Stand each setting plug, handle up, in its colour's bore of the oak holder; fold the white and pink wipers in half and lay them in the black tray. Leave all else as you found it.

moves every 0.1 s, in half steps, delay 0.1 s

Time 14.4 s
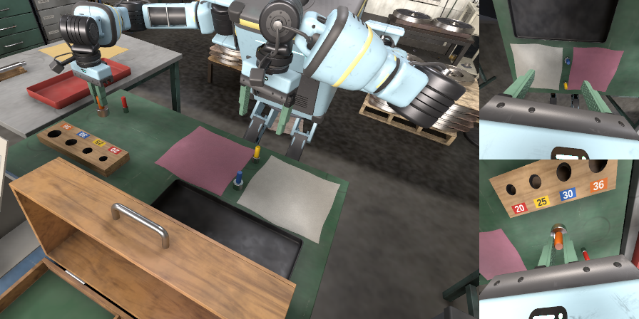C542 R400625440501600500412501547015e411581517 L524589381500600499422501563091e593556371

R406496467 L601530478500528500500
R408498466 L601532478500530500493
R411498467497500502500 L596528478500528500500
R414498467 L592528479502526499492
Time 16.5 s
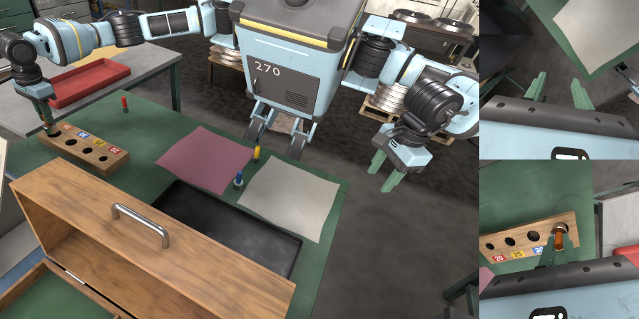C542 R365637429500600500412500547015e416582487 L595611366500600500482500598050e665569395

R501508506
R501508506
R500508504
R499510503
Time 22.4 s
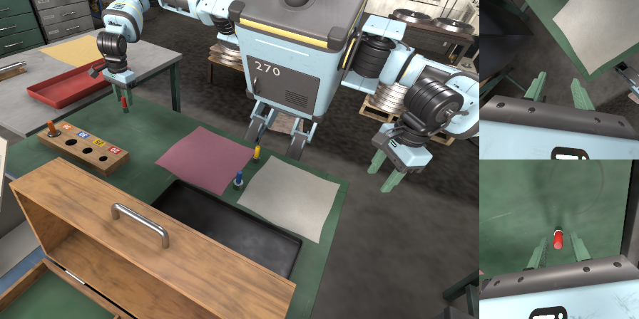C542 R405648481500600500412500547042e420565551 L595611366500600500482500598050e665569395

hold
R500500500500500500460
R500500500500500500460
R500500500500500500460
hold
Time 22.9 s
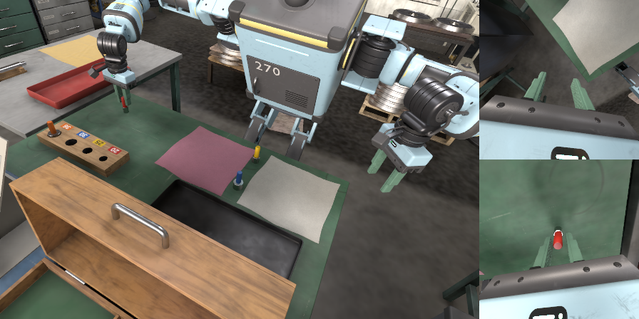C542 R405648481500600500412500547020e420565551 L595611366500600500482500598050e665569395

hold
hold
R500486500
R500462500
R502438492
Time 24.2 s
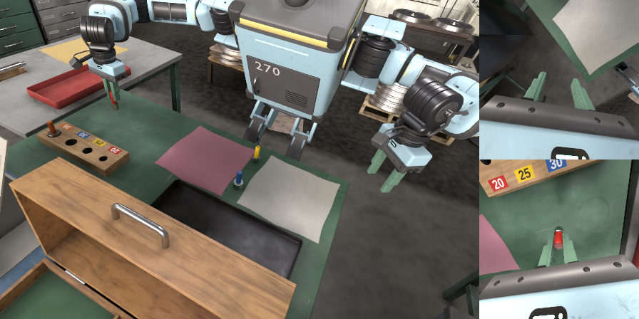C542 R407629453500600500412500548015e413578530 L595611366500600500482500598050e665569395

R509500397
R511500396
R510498394e511512396
R508500395e516504398
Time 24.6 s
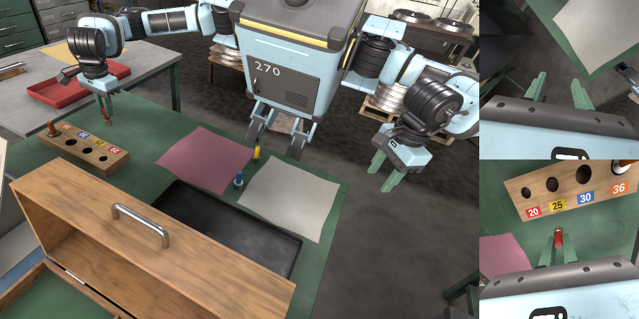C542 R410629430501600500412501547015e412586506 L595611366500600500482500598050e665569395

R508502398
R507514422
R504532456
R500536484
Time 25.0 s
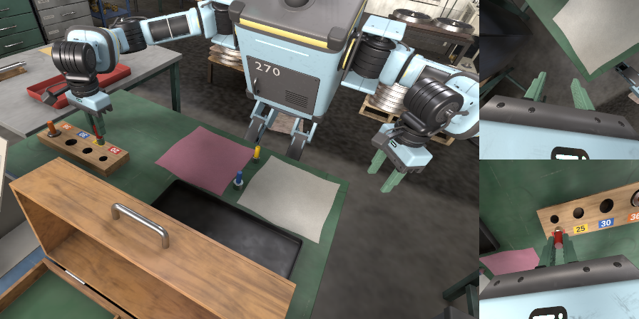C542 R412630409501600500412500547015e417587485 L595611366500600500482500598050e665569395

R499522498
R498508501
hold
R500500500
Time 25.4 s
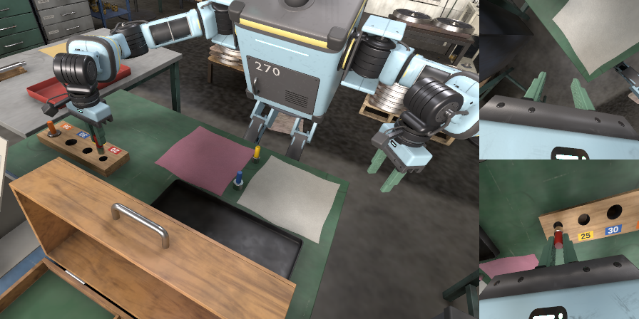C542 R412636407500600500412501547015e418590483 L595611366500600500482500598050e665569395

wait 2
R500502500
R502506499
R502510499
R499512498
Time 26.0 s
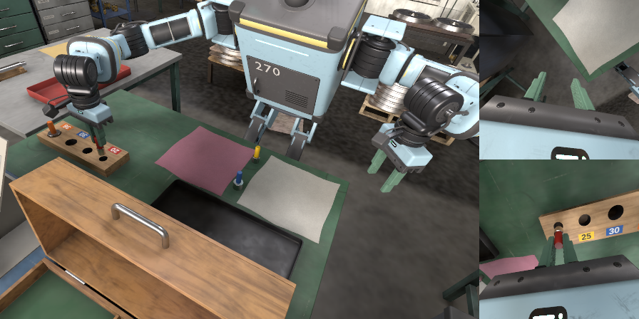C542 R412637407500600500412501547015e418590483 L595611366500600500482500598050e665569395

R499512498
R502510499
R502510499
R500510500
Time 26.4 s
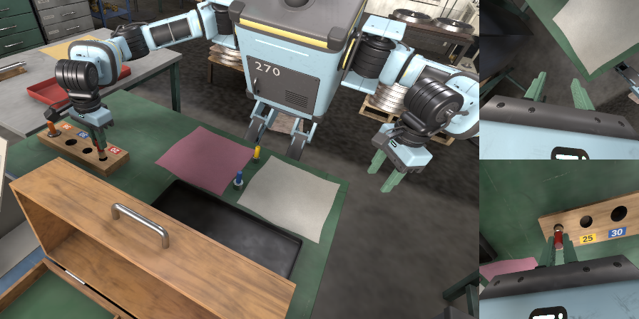C542 R412639406500600500412500547015e419591483 L595611366500600500482500598050e665569395

R500510500
R500510500
R500512500
R500512500
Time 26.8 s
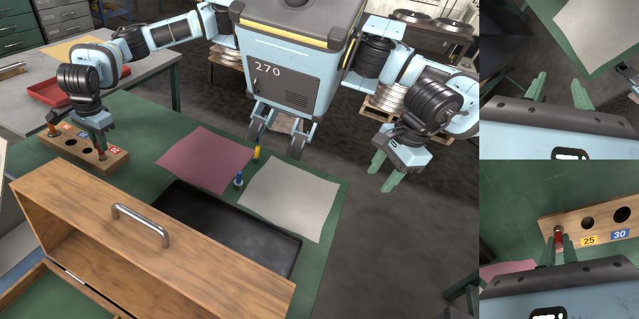C542 R412642406500600499412501547015e419592483 L595611366500600500482500598050e665569395

R500512500
R500512500
R500514500
R500514500
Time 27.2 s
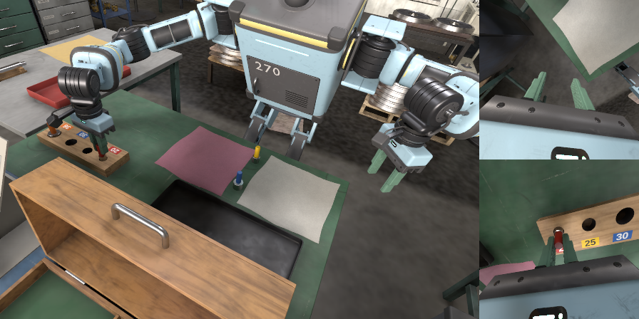C542 R412644406500600499412501547015e419593483 L595611366500600500482500598050e665569395

R500514500
R500514500
R500514500
R500514500
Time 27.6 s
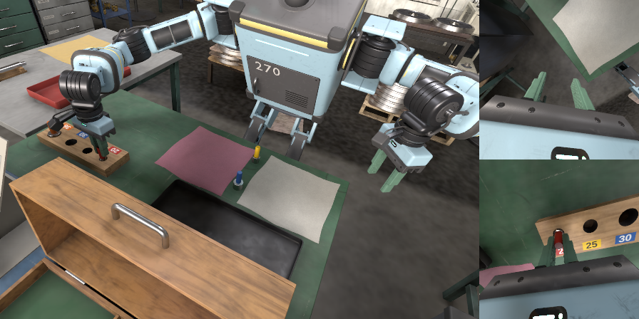C542 R412646406500600499412501547015e420594483 L595611366500600500482500598050e665569395

hold
R500502500
R500502500500500500500
hold
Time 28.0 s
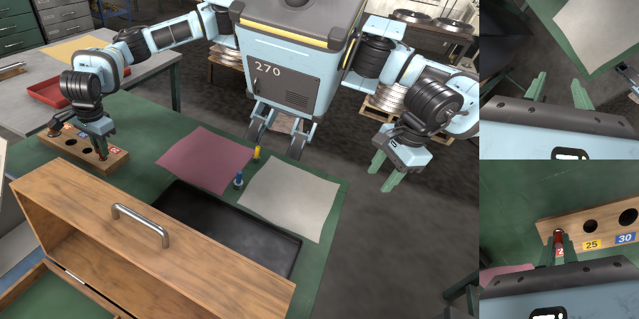C542 R412646406500600500412500547015e420594483 L595611366500600500482500598050e665569395

hold
hold
hold
R500502500500500500521
hold
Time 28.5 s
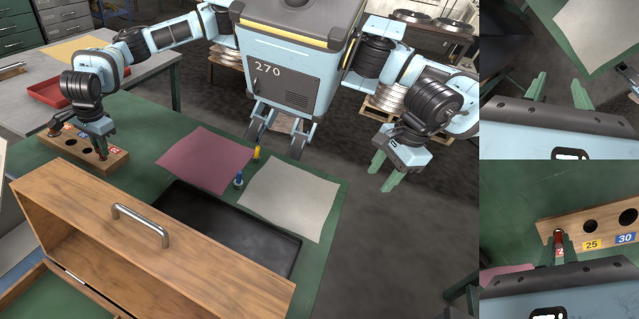C542 R412646406500600499412500547016e420594483 L595611366500600500482500598050e665569395

hold
hold
R500490500
R500468500
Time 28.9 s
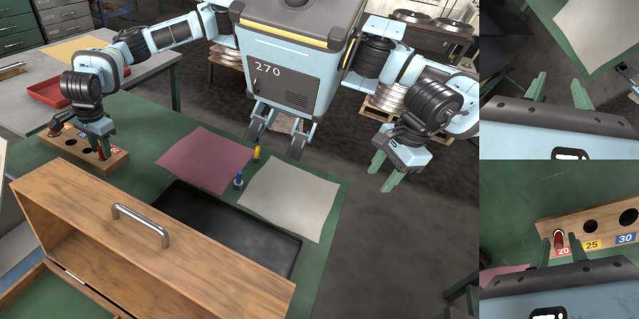C542 R412646406500600500412500547036e420594483 L595611366500600500482500598050e665569395

R505442501
R521424504
R542426508503500501500
R573456513
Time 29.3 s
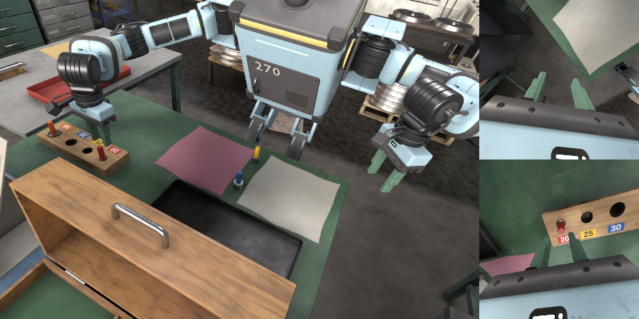C542 R415632407500600499412500547036e418590483 L595611366500600500482500598050e665569395

R597488515502500499503
R607502516e499498503
R607502516e500490496
R605500517500500500500e502486487
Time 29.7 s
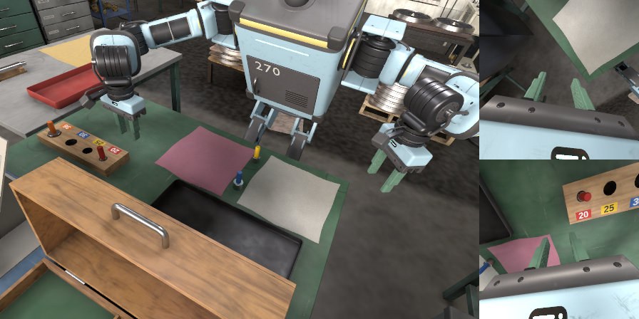C542 R436629410500600500412500547039e418590483 L595611366500600500482500598050e665569395

R608502518e506490478
R607500516e511494471
R609502515502500499500e514490461
R607502516e520492456
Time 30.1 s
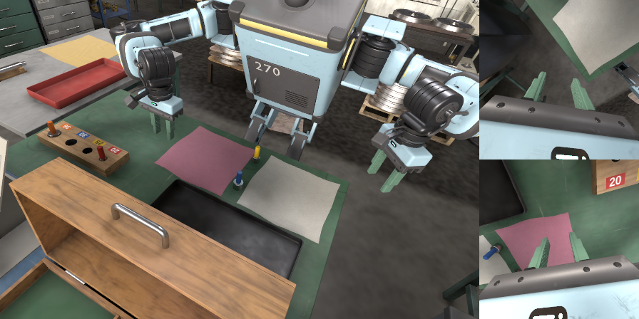C542 R460629414500600500412500547039e419588479 L595611366500600500482500598050e665569395

R607502516502500499503e526496450
R607500516e529488446
R604500515500500500500e536492442
R604500515e545502439
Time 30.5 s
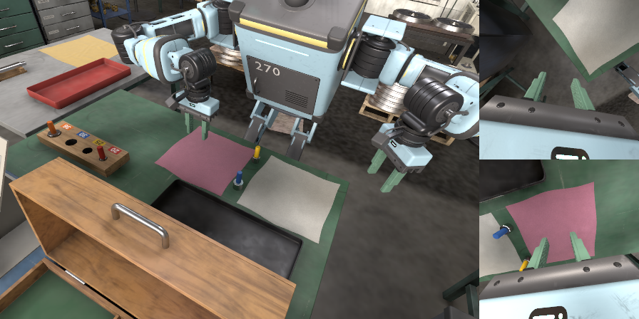C542 R484629417500600500412500547042e425585468 L595611366500600500482500598050e665569395

R606502514e550496436
R606500514e557492434
R607500516e564490435
R604502515500500500500e572492437
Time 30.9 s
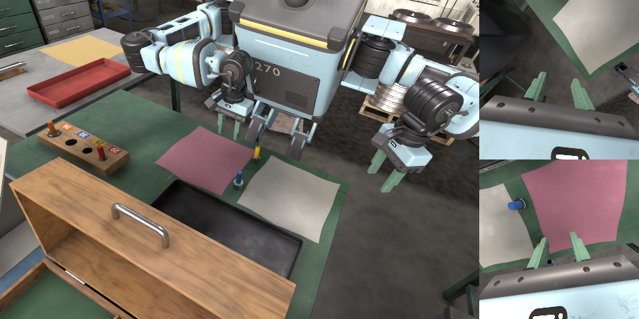C542 R508629421500600500412500547042e436584454 L595611366500600500482500598050e665569395

R599504514
R583514511
R561524508
R528526504
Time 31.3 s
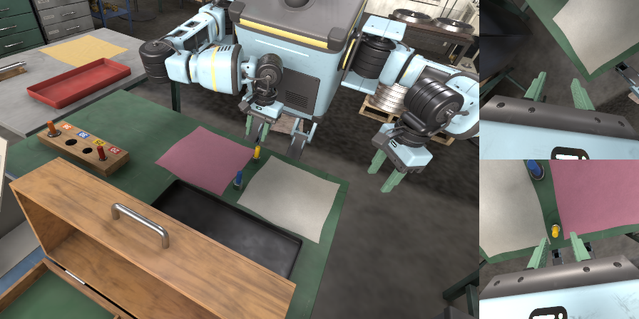C542 R528631424500600500412500547042e452585442 L595611366500600500482500598050e665569395

R505520501
R498510501
hold
hold
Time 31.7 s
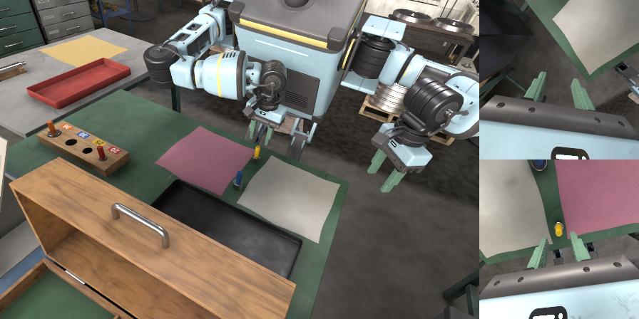C542 R530634424500600500412500547042e455587440 L595611366500600500482500598050e665569395

R501516502
R501534506
R500546504
R499550503
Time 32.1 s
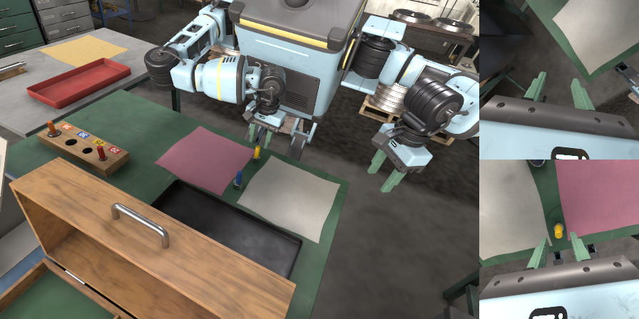C542 R530639425500600500412500547042e455590441 L595611366500600500482500598050e665569395

R500546500
R500534500
R500518500
hold
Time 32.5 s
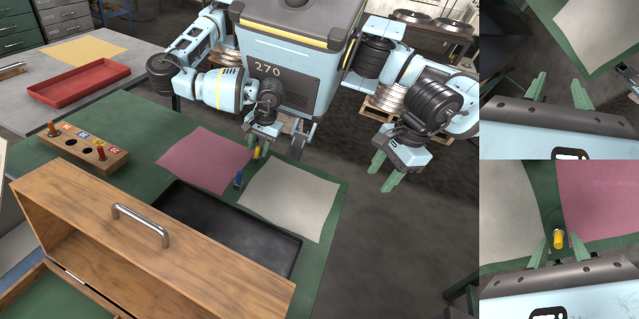C542 R530648425500600500412500547042e455595443 L595611366500600500482500598050e665569395

hold
R500500500
R500500500500500500460
R500500500500500500460
R500500500500500500461
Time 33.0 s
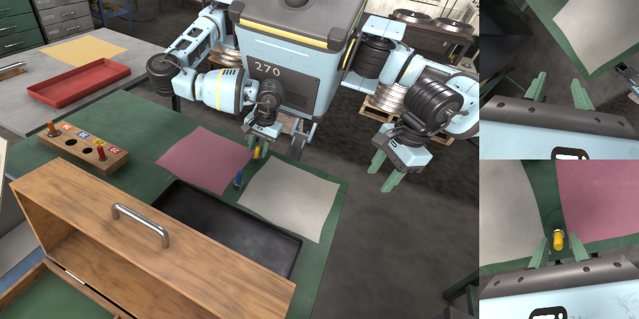C542 R530648425500600500412500547032e455595443 L595611366500600500482500598050e665569395

hold
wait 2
R500496500
R500476500
R500448500e501468490
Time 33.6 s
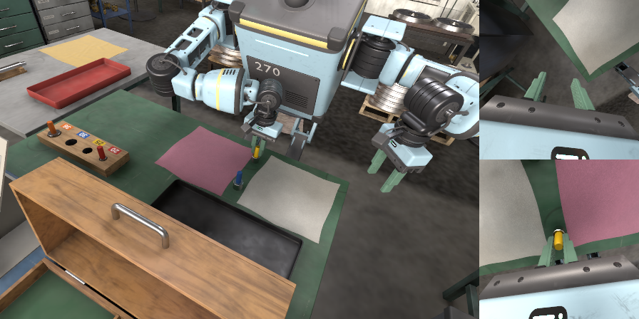C542 R530648425500600500412500547015e455595443 L595611366500600500482500598050e665569395

R496422500e497452488
R488408500e490448492
R459422497e466450509
R427444494e438440529
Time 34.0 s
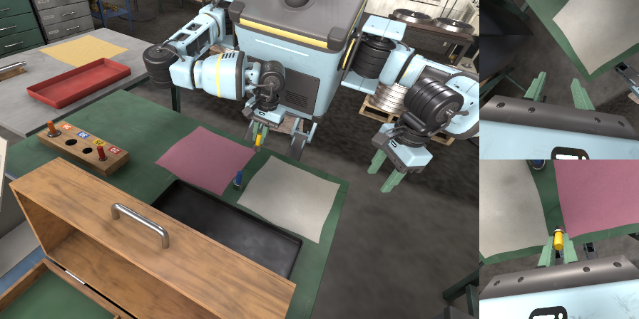C542 R529633425500600500412500547015e454586441 L595611366500600500482500598050e665569395

R407472492e422452548
R400490491
R398500492
R397498491
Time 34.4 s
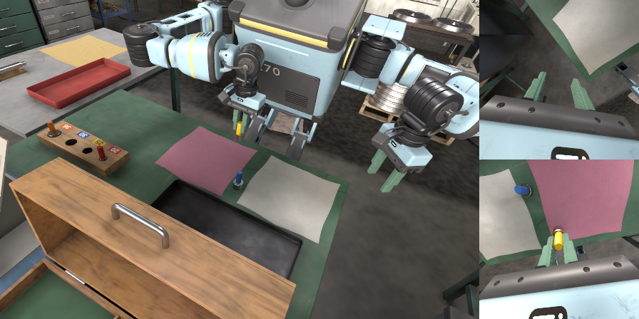C542 R510625423500600500412500547015e438577451 L595611366500600500482500598050e665569395

R397498491
R398498492
R398500492e453492570
R397500491500500500500e459490568
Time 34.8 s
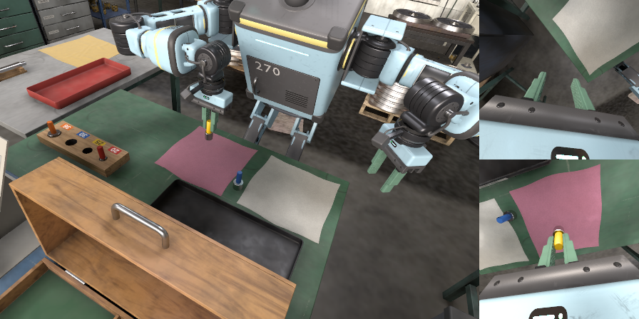C542 R487625421500600500412500547015e425577466 L595611366500600500482500598050e665569395

R397498491e466492564
R397498491e471496561
R399498490e478496553
R399498490497502499500e484494544
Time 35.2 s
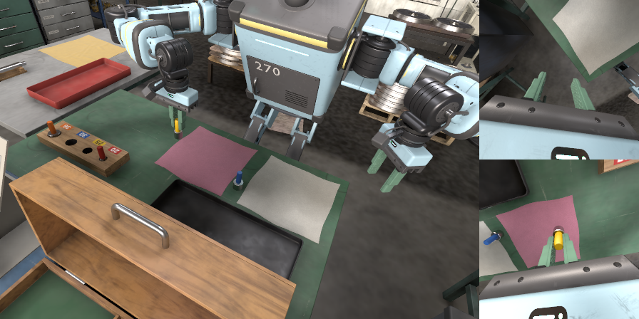C542 R464625419500600500412500547015e417576481 L595611366500600500482500598050e665569395

R399498490e487496540
R397498491500500500500e490496531
R397500491e492492526
R397498491
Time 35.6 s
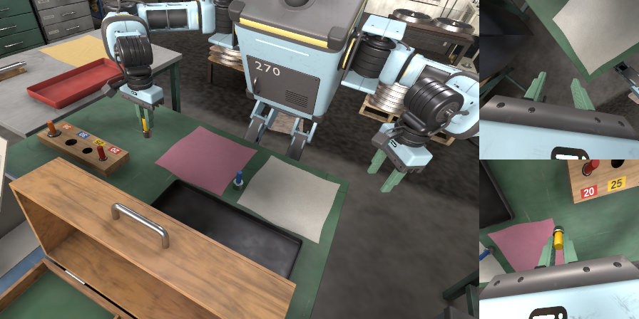C542 R441625417500600500412500547015e414575490 L595611366500600500482500598050e665569395

R399498490498500501500
R399498490
R397498491
R399502490
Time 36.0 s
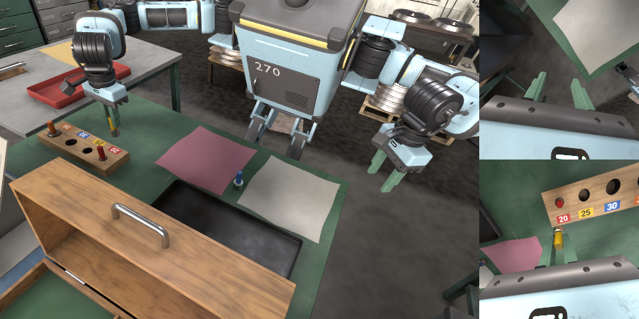C542 R418625415500600500412500547015e413574492 L595611366500600500482500598050e665569395

R412516492
R431532494498500501500
R462544494
R489546497
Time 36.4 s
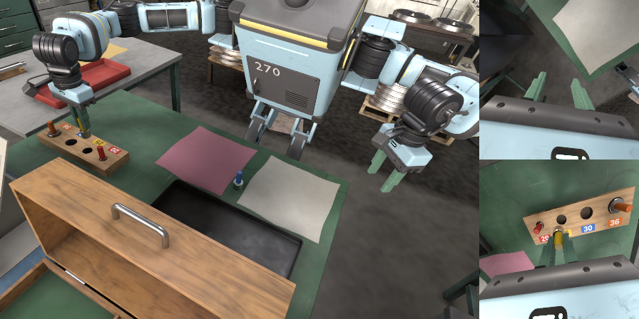C542 R399629414500600500412500547015e414575490 L595611366500600500482500598050e665569395

R502530499
R502512499
R502504499
hold
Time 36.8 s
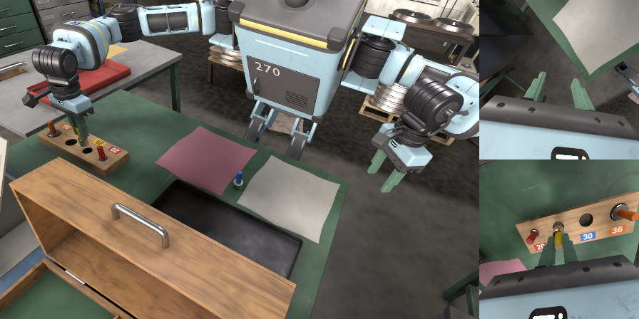C542 R397636413500600500412500547015e414578489 L595611366500600500482500598050e665569395

hold
hold
R500500500
R503506501
R504510502
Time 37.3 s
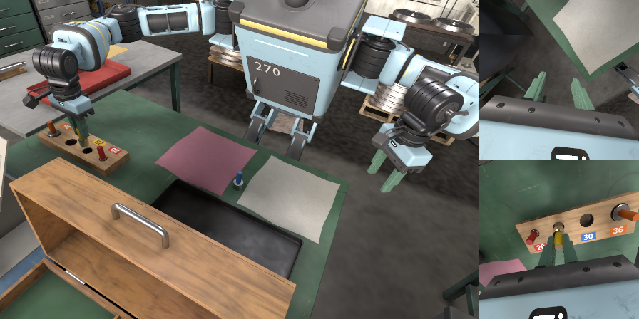C542 R397636413500600500412500547015e414578489 L595611366500600500482500598050e665569395

R502510503
R501510502
R502510499
R502512499
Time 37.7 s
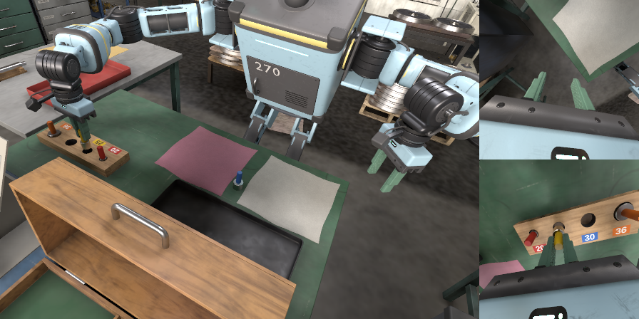C542 R398639414500600500412500547015e414579490 L595611366500600500482500598050e665569395

R500512500
R500510500
R500510500
R500510500
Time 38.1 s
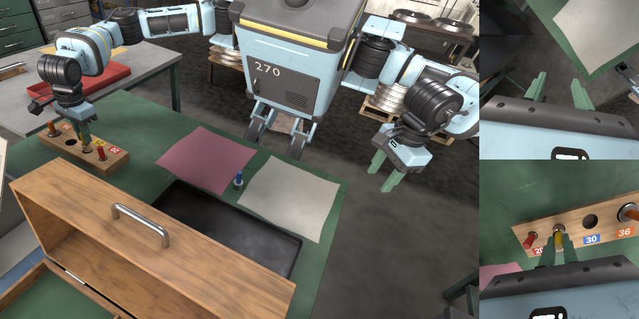C542 R398641414500600500412500547015e414580489 L595611366500600500482500598050e665569395

R500510500
R501512502
R503514501
R503514501
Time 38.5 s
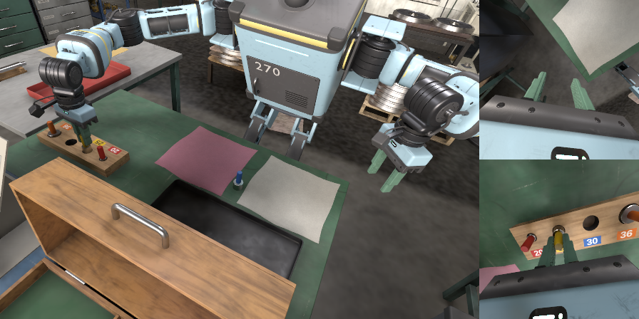C542 R398643414499600499412500547015e414581490 L595611366500600500482500598050e665569395

R503516501
R501518502
R501520502
R503520501
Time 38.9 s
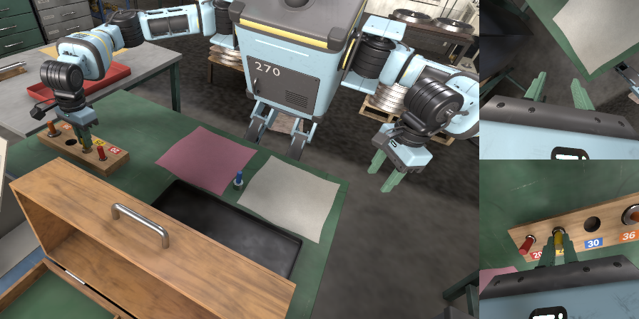C542 R398645414499600499412500547015e415582489 L595611366500600500482500598050e665569395

R503516501
hold
hold
R500500500500500500500
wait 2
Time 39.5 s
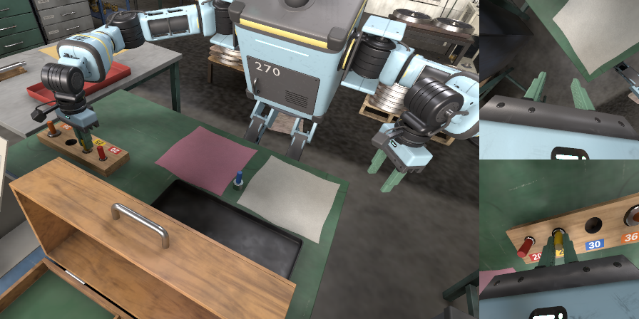C542 R398646414499600499412500547015e415583489 L595611366500600500482500598050e665569395

hold
R500500500500500500521
hold
hold
hold
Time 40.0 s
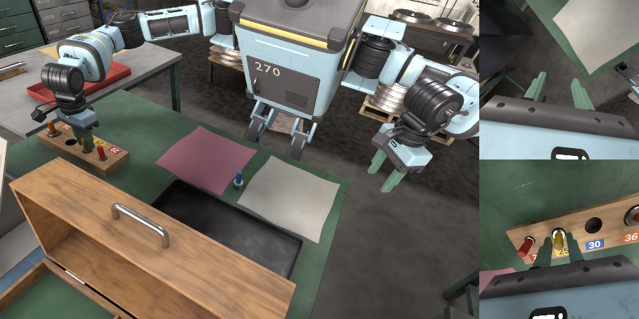C542 R398646414499600499412500547035e415583489 L595611366500600500482500598050e665569395

R500498500
R500480500502500499500
R503456501
R516432500502500499500
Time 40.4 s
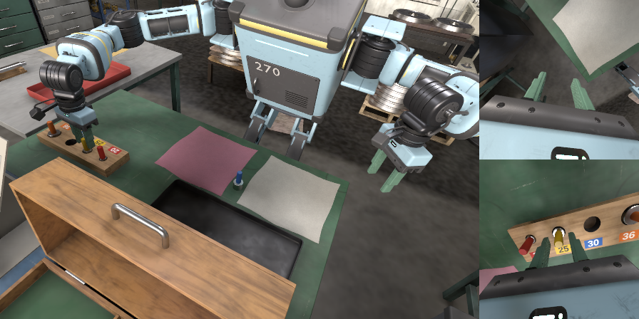C542 R398643414500600500412500547036e415582489 L595611366500600500482500598050e665569395

R531420498
R562442491
R591478486502500499500e502492492
R605498482e505498481
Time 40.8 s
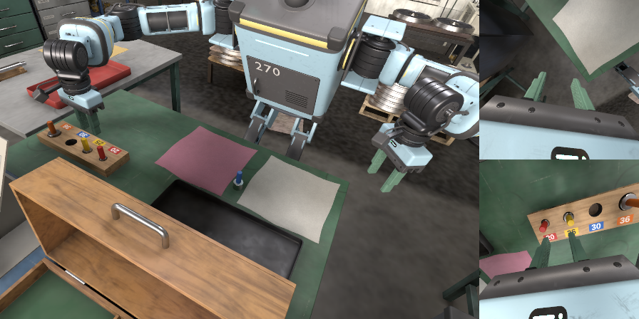C542 R408630412500600500412500547036e414578489 L595611366500600500482500598050e665569395

R607500481502500499503e507504477
R606502484e510508473
R605500482e513506467
R605500482e516506460
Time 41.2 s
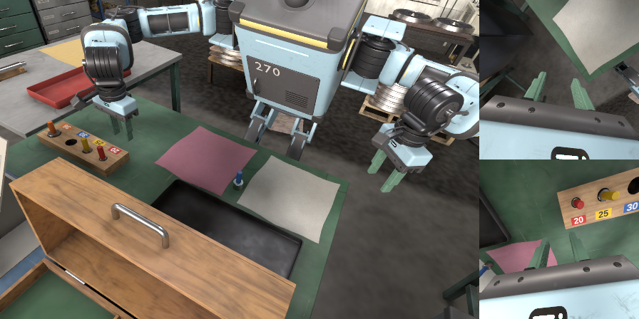C542 R432630408500600501412500547039e416578485 L595611366500600500482500598050e665569395

R608502483e521508453
R606502484e525506448
R605500482500500500503e529504446
R605498482e535502440
